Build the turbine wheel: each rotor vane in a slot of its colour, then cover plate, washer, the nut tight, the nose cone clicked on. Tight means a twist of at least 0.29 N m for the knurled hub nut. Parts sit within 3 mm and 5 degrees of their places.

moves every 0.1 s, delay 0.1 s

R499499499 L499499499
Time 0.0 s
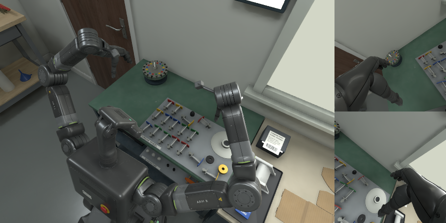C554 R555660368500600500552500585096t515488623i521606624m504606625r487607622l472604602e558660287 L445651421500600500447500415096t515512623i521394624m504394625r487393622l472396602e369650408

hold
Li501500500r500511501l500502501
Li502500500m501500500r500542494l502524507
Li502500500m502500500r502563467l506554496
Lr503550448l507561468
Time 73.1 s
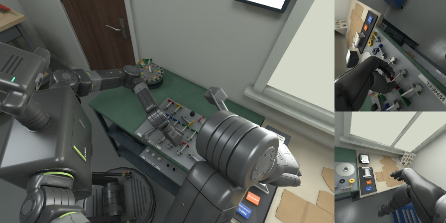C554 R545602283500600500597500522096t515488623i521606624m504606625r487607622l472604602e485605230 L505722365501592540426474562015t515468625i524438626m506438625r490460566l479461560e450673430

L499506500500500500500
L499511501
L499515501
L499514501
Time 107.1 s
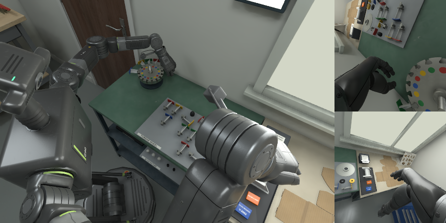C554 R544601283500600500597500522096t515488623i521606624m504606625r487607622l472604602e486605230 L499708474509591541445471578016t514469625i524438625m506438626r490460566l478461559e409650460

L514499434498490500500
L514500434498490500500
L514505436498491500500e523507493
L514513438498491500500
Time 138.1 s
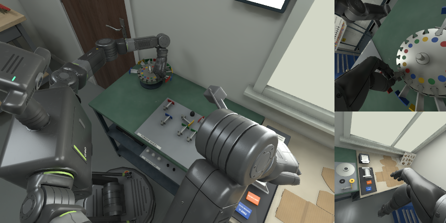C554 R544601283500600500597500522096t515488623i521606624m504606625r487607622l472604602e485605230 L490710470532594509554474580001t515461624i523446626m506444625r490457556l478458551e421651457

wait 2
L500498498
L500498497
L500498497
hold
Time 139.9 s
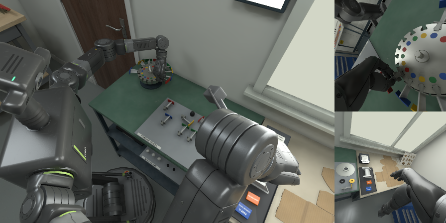C554 R544601283500600500597500522096t515488623i521606624m504606625r487607622l472604602e485605230 L490712469537593508557471577001t515461624i523447625m506444625r490457556l478458551e419652457

L499502500
L499500499
hold
hold
hold
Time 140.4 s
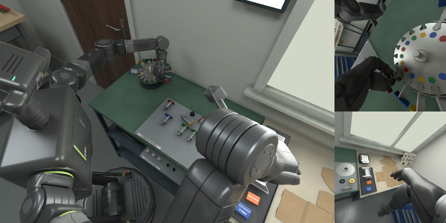C554 R544601283500600500597500522096t515488623i521606624m504606625r487607622l472604602e486605230 L490713469537593508557471577001t515461624i523446626m506444625r490457556l478458551e419652457

L499500499
L499503499
L499506499500499499500
L499507499
L499506499
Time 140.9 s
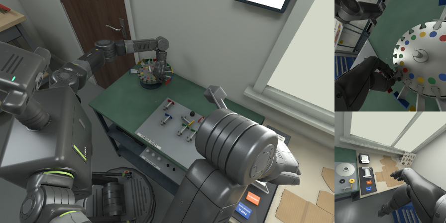C554 R544601283500600500597500522096t515488623i521606624m504606625r487607622l472604602e485605230 L490715469537593509556470577001t515461624i523446626m506444625r490457556l478458551e419653457

L499505499t502488496i499507497m500506497
Lt501496499i500502499m500502499
Lt500501500i500499500m500499500
Lt500501500i499498500
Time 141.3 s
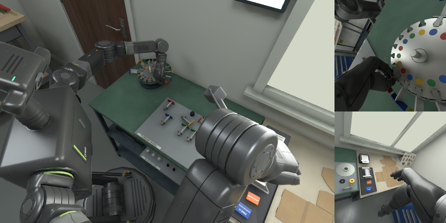C554 R544601283500600500597500522096t515488623i521606624m504606625r487607622l472604602e485605230 L490718469537592509556470577001t515462624i524446625m506444625r490457556l478458551e419654457

Lt500501500i499498500m500498500
Lt500502500i500497500m500498500
Lt500505500i500493500m500495500r500501501l500501501
Li500494500m500496500r500501502l501503503
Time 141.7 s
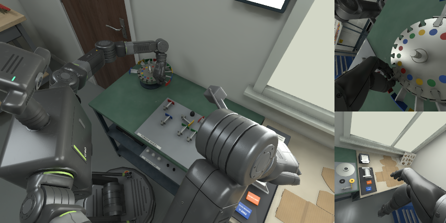C554 R545601283500600500597500522096t515488623i521606624m504606625r487607622l472604602e486605230 L490718469537592509556470577007t514464625i523443625m506442625r490457556l478458551e419654457

Li500496500r500502506l500501504
L499498499t501501500r500501504l500501503
L499492499r500501507l500500505
L499485499
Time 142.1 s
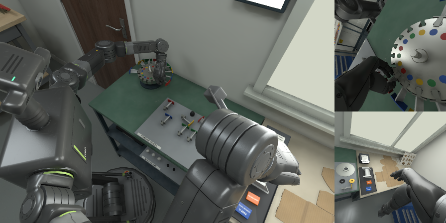C554 R545602283500600500597500522096t515488623i521606624m504606625r487607622l472604602e486605230 L490717469537592509556470577015t515468625i523438625m506438625r490459561l478460555e419654457

L499479499r500501503l501500504e499489503
L500478497r500500501
L503482491r500500501
L508490481500501500500
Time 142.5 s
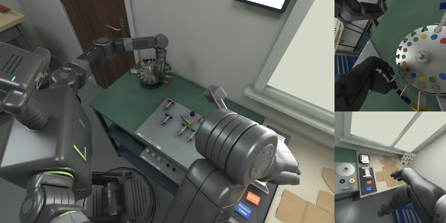C554 R544601283500600500597500522096t515488623i521606624m504606625r487607622l472604602e485605230 L490709469537592509556470578015t515468625i523438625m506438625r490460565l479461559e418650458

L515495467500503501500
L522497454500504501500
L526498445500505501500
L527499441500505501500
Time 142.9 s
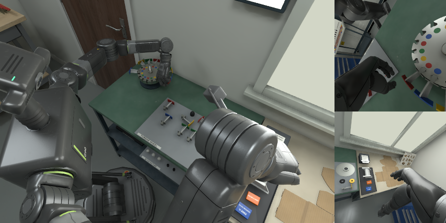C554 R544601283500600500597500522096t515488623i521606624m504606625r487607622l472604602e485605230 L498708454537593507559471575015t515468625i523438625m506438625r490460566l479461559e422651456

L528499439500505502500e533505484
L527498441500505502500e535504481
L528498441499505501500e536504478
L527500441499505501500
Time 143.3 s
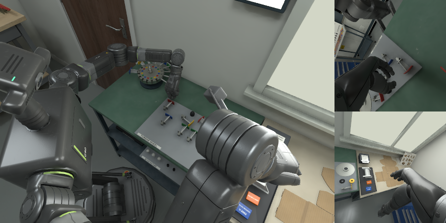C554 R545601283500600500597500522096t515488623i521606624m504606625r487607622l472604602e485605230 L510708428535594505566472570015t515468625i523438625m506438625r490460566l479461559e435654450

L526506444500505501500
L523513448500504501500
L517521461500503501500
L511526475500502500500
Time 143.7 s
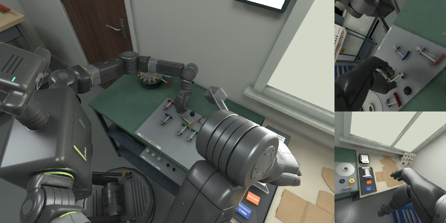C554 R545602283500600500597500522096t515488623i521606624m504606625r487607622l472604602e485605230 L521712406533594502571474566015t515468625i523438625m506438625r490460566l479461559e451657438

L505524488
L501518496
L499508500
hold
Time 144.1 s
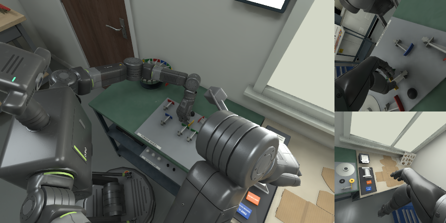C554 R545602283500600500597500522096t515488623i521606624m504606625r487607622l472604602e485605230 L524721401533595502571474565015t515468625i523438625m506438625r490460566l479461559e455662432

hold
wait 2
L499500501
L498500502
hold
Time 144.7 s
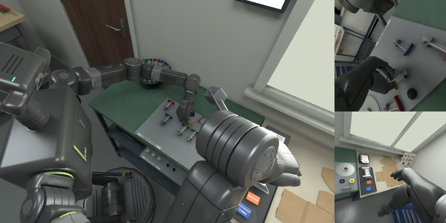C554 R545602283500600500597500522096t515488623i521606624m504606625r487607622l472604602e485605230 L524722401533594502571474565015t515468625i523438625m506438625r490460566l479461559e455662432

hold
hold
L499504500
L499510500
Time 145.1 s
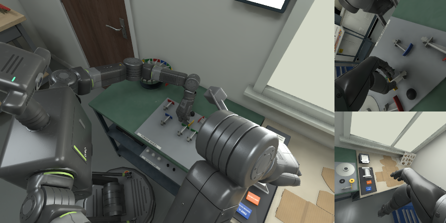C554 R545602283500600500597500522096t515488623i521606624m504606625r487607622l472604602e485605230 L524722401533594502571474565015t515468625i523438625m506438625r490460566l479461559e455662432

L499515500
L499515500e502503496
L499512500
L499510502t500496500i501503500m500501501
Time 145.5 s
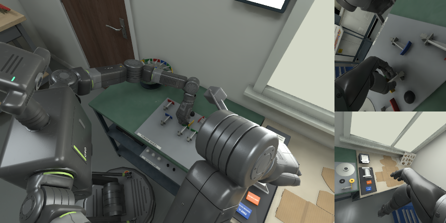C554 R544601283500600500597500522096t515488623i521606624m504606625r487607622l472604602e485605230 L524727401533594501571474565014t515468625i523438625m506440624r490460566l479461559e455664431

L500510502t500494500i501505500m501501502
L501509502501501500500i500505500m501500502
Lt500494500i500506500m501500503
L500508502501499500500t500495500i500506500m500499503
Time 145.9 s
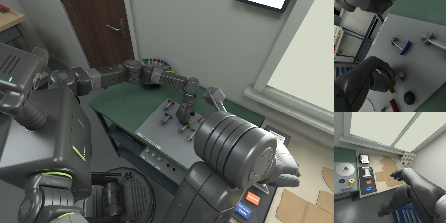C554 R544601282500600500597500522096t515488623i521606624m504606625r487607622l472604602e485605230 L524728401533594500572475565002t515463625i524443626m506449622r490460566l479461559e455664430

Lt500499500i500506500m500493504
Lt500494498i499502499m500496502
Lt501487496i499503498m500499501r500500498l500500498
Lt502486495m500499500r500500497
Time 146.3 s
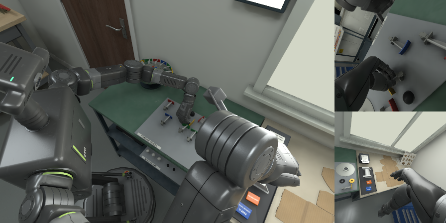C554 R544601283500600500597500522096t515488623i521606624m504606625r487607622l472604602e486605230 L524728401533594500571475565000t515463625i524447626m506450623r490460566l479461559e455664430

Lt502484495i499505498m500501500l500500497
Lt502483495r500500497
L500499500500500500500t502483494i498506498m500502499r500500497l501499498
Lt502481494r500500497l501499498
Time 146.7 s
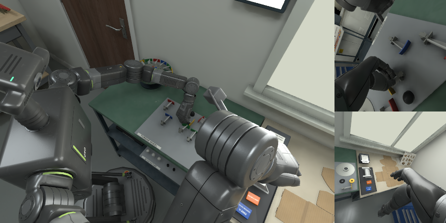C554 R544601283500600500597500522096t515488623i521606624m504606625r487607622l472604602e485605230 L524728401533594500571475565000t515462625i524447625m506450623r490460562l479461556e455664430

Lt502482493i498507497m500505497r500500497l500499498
hold
Lt502484494i498509497m499508496r500499497l500500498
L499499500
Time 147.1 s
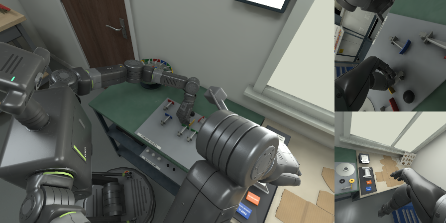C554 R545602283500600500597500522096t515488623i521606624m504606625r487607622l472604602e485605230 L524728401533594500571475565000t515460625i523446625m506448624r490460559l479459554e455664430

Ll500499498
Lr499499499
Lt501489497i499505498m501505498
Lt501495499i500503499m501502499r500499500l500500501
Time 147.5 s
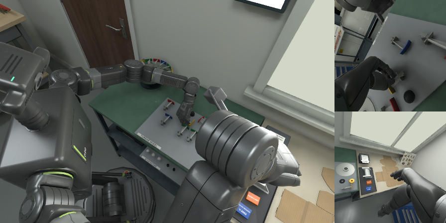C554 R544601283500600500597500522096t515488623i521606624m504606625r487607622l472604602e485605230 L524727401533594500571475565000t515457624i523448625m505451623r490458557l478458552e455664430

Lt501494498m501499501r500500502l501501502
L499503501t501494498m500499501
L498507501501501500500t500499499i500500499m500496501l501501502
L497510502502501500500t500507500i500493500m500492501r500500502l500501504
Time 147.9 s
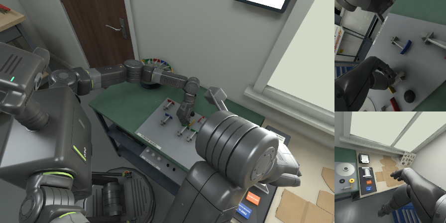C554 R544601282500600500597500522096t515488623i521606624m504606625r487607622l472604602e485605230 L524727401533594500571475565000t515457624i524447626m506449624r490458559l479459554e455664430

Lt500510500i501490501m500490501r500501506
L498507501500499501500t501510501i500492500m500492501l500500503
L499497500m500494501r500501505l500500502
L499490500t500502500r500500502
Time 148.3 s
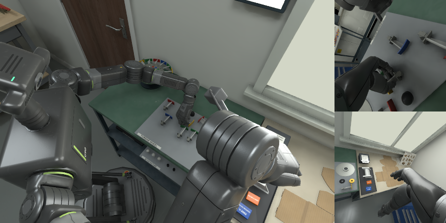C554 R545602283500600500597500522096t515488623i521606624m504606625r487607622l472604602e485605230 L524730401533595501572474565013t515468624i524439625m506439625r490460564l478460558e455665430

L498484500m500499500
L498482500l500501501
L499484500m500501500
L500489500
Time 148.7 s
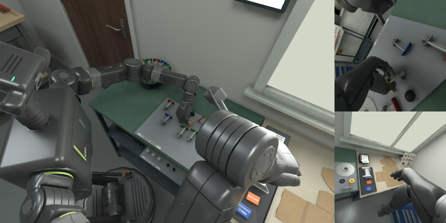C554 R544601283500600500597500522096t515488623i521606624m504606625r487607622l472604602e485605229 L524724401533594501571474565016t515468624i524438625m506437625r490460566l478461559e455663431

Ll501500500
hold
L499499500
hold
L499500500
L499505500500498500500
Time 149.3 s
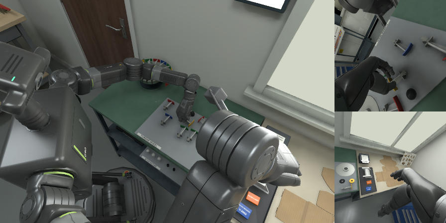C554 R545602283500600500597500522096t515488623i521606624m504606625r487607622l472604602e485605230 L524722401533594501571474565015t515468624i524438625m506438625r490460566l479461559e455662432

L500511500500497500500
L500515500
L499514500
L499511500
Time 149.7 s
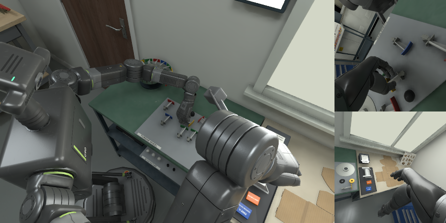C554 R545602283500600500597500522096t515488623i521606624m504606625r487607622l472604602e485605230 L524726401533595502570474567015t515468624i524438625m506438625r490460566l479461559e455664431

L499507500t500497500i500503500m500504500
Lt500496500i500504500m500505500
Lt500496500i500504500m500505500
Lt500496500i500504500m500505500
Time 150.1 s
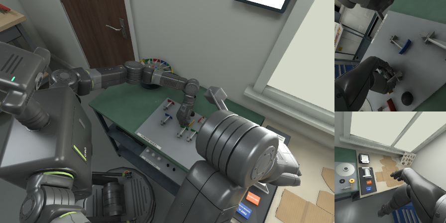C554 R545602283500600500597500522096t515488623i521606624m504606625r487607622l472604602e485605230 L524730401533595502570474567010t515466624i524440625m506441625r490460566l479461559e455666430

Lt500496500i500504500m500505500
Lt500496500i500504500m500505500
Lt500501500i500504500m500500499
L499499501i500505500
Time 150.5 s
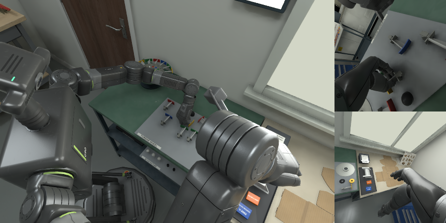C554 R545602283500600500597500522096t515488623i521606624m504606625r487607622l472604602e485605230 L524730401533595502570474567003t515464625i524445625m506445626r490460566l479461559e455666430

Lt500493498i499501499m500504498
Lt501486496i499503498m499508498r500500498l500500498
Lt502481493i498505497m499509496r500500497
L499497500m499509496r500500497l501500497
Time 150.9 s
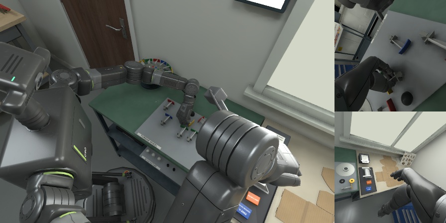C554 R545602283500600500597500522096t515488623i521606624m504606625r487607622l472604602e485605230 L524730401533594502570474567002t515463624i524446625m506446626r490460565l479461559e455666430

L499491500t502484494i498507497r500500497
L498481501r500500497l501499498
L496470504t501485495r500500497l500500498
L491463511500501500500e494482516
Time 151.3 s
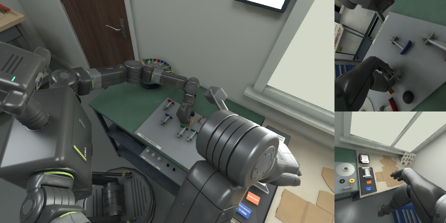C554 R545602283500600500597500522096t515488623i521606624m504606625r487607622l472604602e485605230 L524726401533594502570474567001t516462624i523446625m506447626r490460562l479461556e455664431

L483460523500502500500r500500497l500500498
L475463536500504500500
L468471547500505500500
L465481553500506500500r500499498l500499498
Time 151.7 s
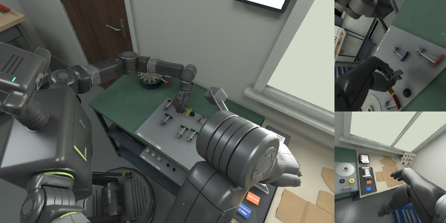C554 R545602282500600500597500522096t515488623i521606624m504606625r487607622l472604602e485605230 L518711410533594502572474565001t515462624i523446625m506447625r490460558l479460553e448657440

L463490555500507500500
L463496554500507500500e464490523
L462499554500506501500t500484494r499499499l500499499
L462499555500506501500
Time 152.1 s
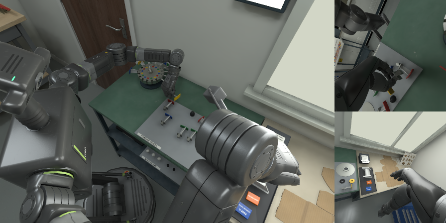C554 R544601283500600500597500522096t515488623i521606624m504606625r487607622l472604602e485605230 L502706433534594498577473557001t515462624i523446625m506447625r490459557l478459551e432653452

L463499553500506500500
L467500548500506500500m500509495r500498500
L473503538501504500500
L482506526501503501500
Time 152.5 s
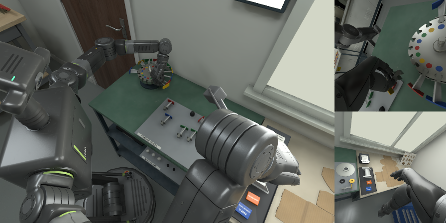C554 R544601283500600500597500522096t515488623i521606624m504606625r487607622l472604602e485605230 L487706455533594495582474551001t515462624i523446625m506447625r490458556l478459551e419650458

L490508513
L496509504
L498505500
hold
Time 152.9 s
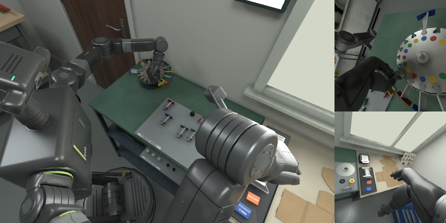C554 R544601283500600500597500522096t515488623i521606624m504606625r487607622l472604602e485605230 L482710462532594494584474548001t515462624i523446625m507447625r490457556l478459551e415650458

L499498499
hold
hold
Li499506498
L500498498
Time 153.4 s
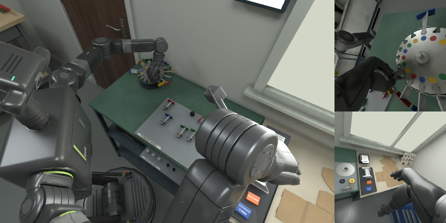C554 R544601283500600500597500522096t515488623i521606624m504606625r487607622l472604602e485605230 L482711462532595495584474548001t515462624i523446625m507447625r490457556l478459551e415651458

hold
L500498498
hold
hold
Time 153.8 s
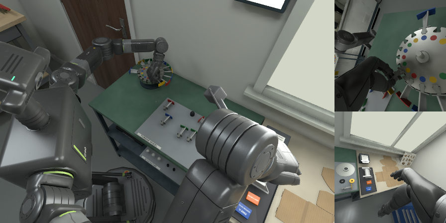C554 R544601283500600500597500522096t515488623i521606624m504606625r487607622l472604602e485605230 L482711462532595495584474548001t515462624i523446625m507447625r490457556l478459551e416651458

L499498500502507498500
L499499500503513496500
L499499499502510497500
L499500499
